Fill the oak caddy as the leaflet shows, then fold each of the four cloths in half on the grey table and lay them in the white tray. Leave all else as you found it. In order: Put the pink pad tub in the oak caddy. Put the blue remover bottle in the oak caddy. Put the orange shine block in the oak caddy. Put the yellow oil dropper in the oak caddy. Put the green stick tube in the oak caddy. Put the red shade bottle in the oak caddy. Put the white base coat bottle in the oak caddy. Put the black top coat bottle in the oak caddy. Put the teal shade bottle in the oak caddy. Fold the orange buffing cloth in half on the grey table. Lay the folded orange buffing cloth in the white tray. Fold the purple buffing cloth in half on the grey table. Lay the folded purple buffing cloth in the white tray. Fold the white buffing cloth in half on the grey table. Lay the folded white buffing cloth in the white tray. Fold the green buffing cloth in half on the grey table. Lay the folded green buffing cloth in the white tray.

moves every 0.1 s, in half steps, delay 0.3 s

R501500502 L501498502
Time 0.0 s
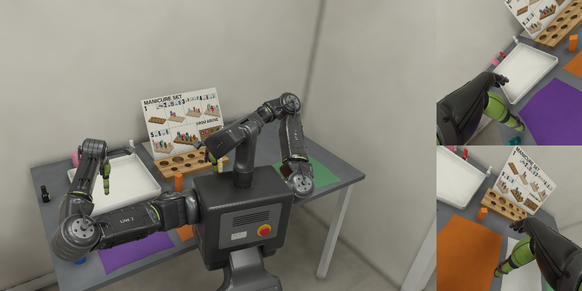C531 R500694532500600501468499595096t515488623i521606624m504606625r487607622l472604602e570637554 L409690496500600500531500405096t515512623i521394624m504394625r487393622l472396602e421657399

hold
Li501500500r500511501l500502501
Li502500500m501500500r500542494l502524507
Li502500500m502500500r502563467l506554496
Lr503550448l507561468
Ll505538455
Ll501511465
Ll500500486
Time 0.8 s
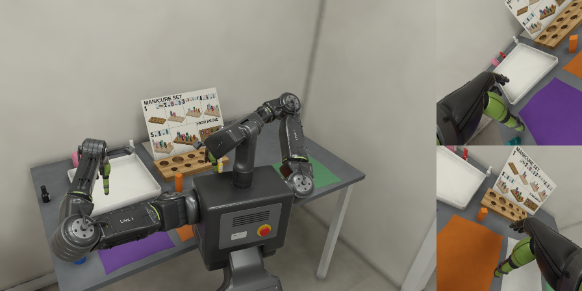C531 R500694532500600501468499595096t515488623i521606624m504606625r487607622l472604602e570637554 L409690496501600500531500405096t515512623i523395624m505394625r488438613l474424609e421657399

Lr500500498l501500496
Lr500499496l501499497
L495496507502500499500r500500498l501500498
L483494514506498499500r500500498l500499499e486512508
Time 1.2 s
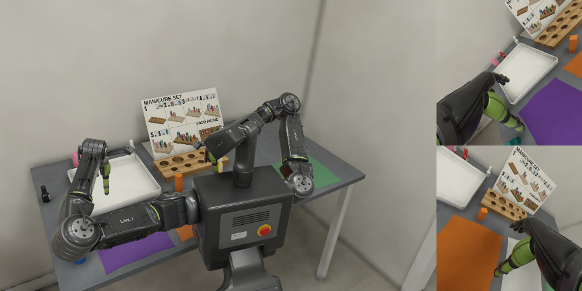C531 R500695532500600501468499595096t515488623i521606624m504606625r487607622l472604602e570637554 L409690496500600500531500405096t515512623i523394624m506394625r490461570l478462563e421657399

L469492522510496497500r500500498l500499499e477520513
L458488531513494495500e471526517
L448488537517492493500e465534523
L436492546517490490500e458538531
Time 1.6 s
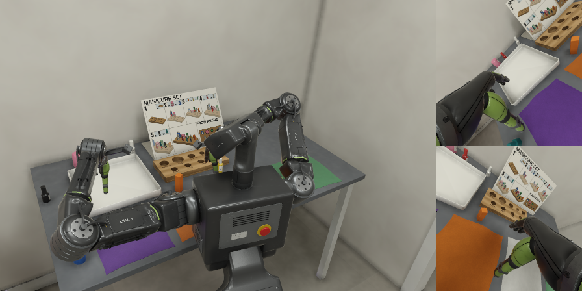C531 R500694532500600501468499595096t515488623i521606624m504606625r487607622l472604602e570637554 L407689498501600502532501405096t515512623i523394624m506394625r490460568l479462560e420658400

L427496554517490490500e452542541
L419502560517488490500e449546552
L414508568517486490500e451548559
L411518577516486491500e453546566
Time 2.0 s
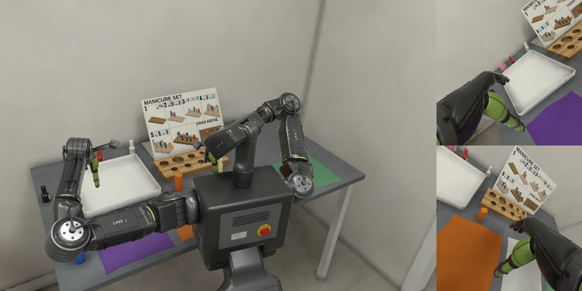C531 R500695532500600501468499595096t515488623i521606624m504606625r487607622l472604602e570637554 L396687506507599513537510408096t515512623i523394624m506394625r490460566l479461559e412665405

L410528584513486490500e454544580
R503498501 L417538592508484491500e458540591
L424546600505484493500e465538599
Re497498499 L433552604502486496500e472532604
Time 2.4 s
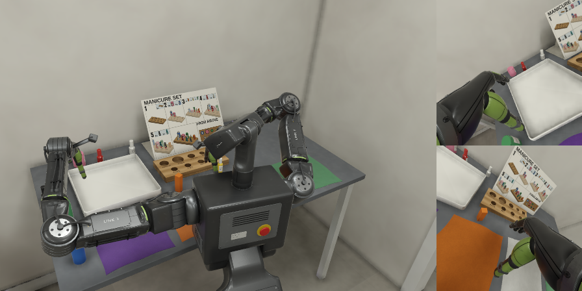C531 R500695532500600501468499595096t515488623i521606624m504606625r487607622l472604602e570637554 L377689521513596526547518413096t515512623i523394624m506394625r490460566l479461559e401674419

L443552605499486498500e477524608
L454546605495486503500e488514611
L465546603492488507500e497510610
L475538600493488511500e504500606
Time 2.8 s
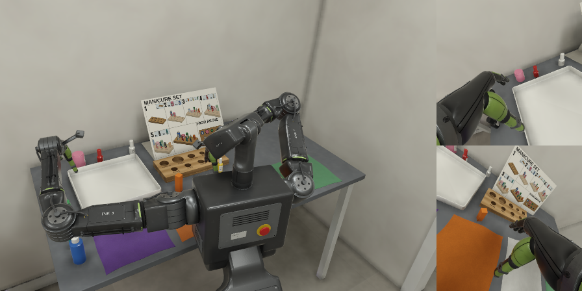C531 R500694532500600501468499595096t515488623i521606624m504606625r487607622l472604602e570637554 L360700542517593532557517419096t515512623i523394624m506394625r490460566l479461559e393683440

L480528593492490514500e512496601
L486518584490490515500e519492597
L492510574491492517500e522486589
L497498566492492518500e527484579
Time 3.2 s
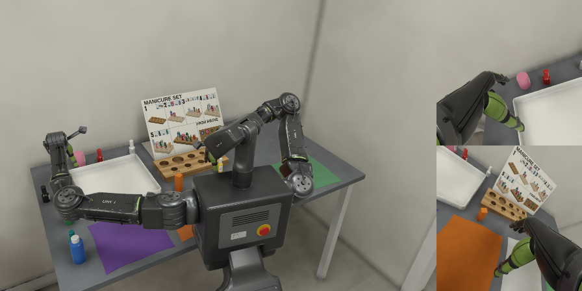C531 R500695532500600501468499595096t515488623i521606624m504606625r487607622l472604602e570637554 L351710564512595528563515424096t515512623i523394624m506394625r490460566l479461559e392685464

L500490556492494518500e528484569
L501488546492494518500e528484560
L500484537496496516500
L502482527496496514500
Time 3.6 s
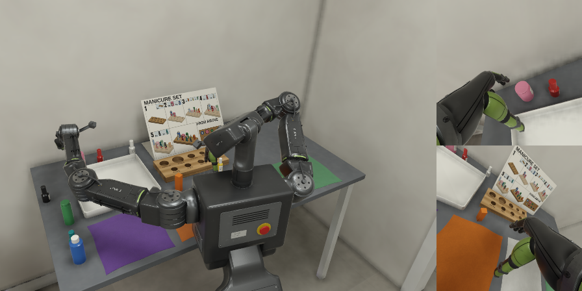C531 R500694532500600501468499595096t515488623i521606624m504606625r487607622l472604602e570636555 L349713579501598522565516426096t515512623i523394624m506394625r490460566l479461559e397682484

L503486517496496509500
L503490510499498505500
L502494503
hold
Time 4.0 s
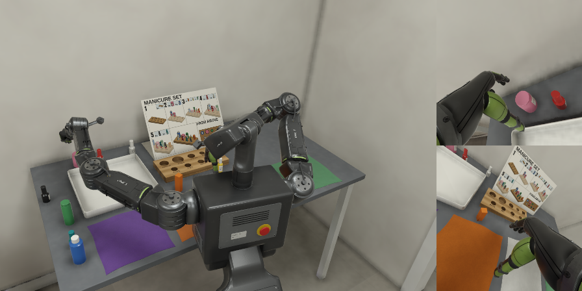C531 R500694532500600501468499595096t515488623i521606624m504606625r487607622l472604602e570637554 L348711589488598517566520428096t515512623i523394624m506394625r490460566l479461559e403679495

hold
hold
hold
hold
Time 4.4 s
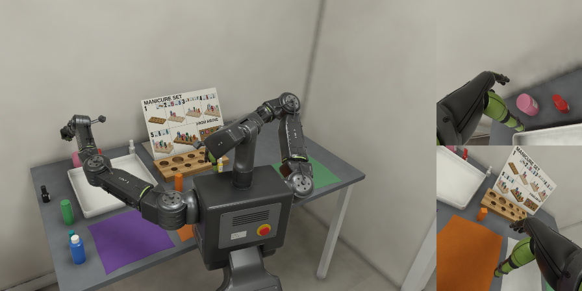C531 R500694532500600501468499595096t515488623i521606624m504606625r487607622l472604602e570637554 L348710590486598516566521428096t515512623i523394624m506394625r490460566l479461559e404678497

L505494497
hold
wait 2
L501506502t500494501i500510501m500507500
L500514507t500488501i500513501m500512500
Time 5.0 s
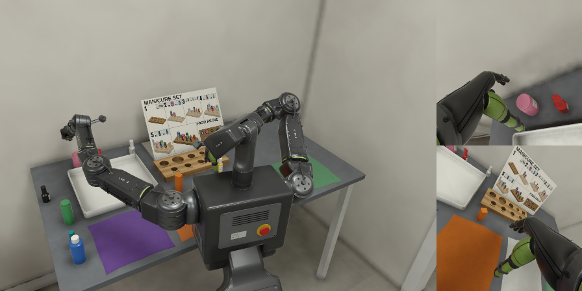C531 R500695532500600501468499595096t515488623i521606624m504606625r487607622l472604602e570637554 L348710590486598516566521428096t515512623i523394624m506394625r490460566l479461559e404678497

L497522511t500492501i501506500m500512500
L495526512t500494500i501504500m500505500
L495532512t500496500
L497534511t500488501i499507501m500504500r500500498l500500499
L497534506t500496500i500502500m500503500r499500500l500501500
